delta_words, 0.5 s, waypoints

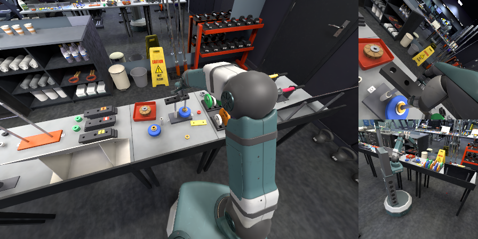R 4 558 601, 4 100 1, -33 0 94, 29, tips 15 24 124, 21 68 125, 3 68 126. Base. Head 11 53. Camera 1543, 0 79 61, 100 0 0

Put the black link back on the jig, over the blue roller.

R left 1 down 11 tipaway 0 close 15t505549474i499467485m501479492 B500500500
